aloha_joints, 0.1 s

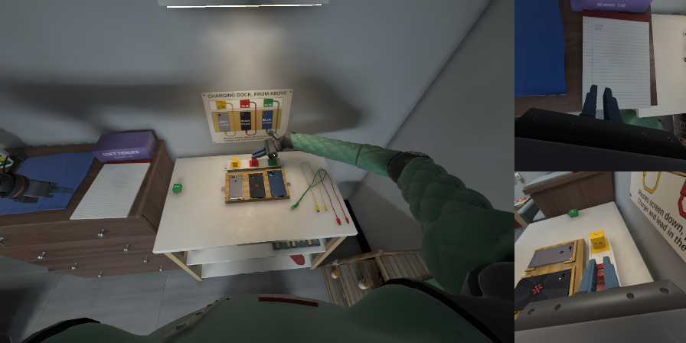R joints 57 36 -83 75 -42 46 -91, 845 -67 890, 0 89 -45, 100 0 0, 13. L joints 40 101 -65 120 -100 36 10, 568 620 1067, 46 -13 -88, -26 -96 1, 13. Torso joints 856. Base. Head -6 50. Camera 139 -4 1611, 63 -7 -77, -10 -99 0
[0.699, 1.772, -1.135, 2.102, -1.747, 0.630, 0.181, 0.11, 1.002, 0.633, -1.447, 1.302, -0.733, 0.798, -1.588, 0.11, 0.856, 0.000, 0.000, 0.000, -0.105, 0.872]

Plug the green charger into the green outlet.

[0.698, 1.771, -1.136, 2.102, -1.747, 0.630, 0.181, 0.11, 1.005, 0.645, -1.445, 1.312, -0.733, 0.803, -1.585, 0.11, 0.857, 0.000, 0.000, 0.000, -0.105, 0.871]
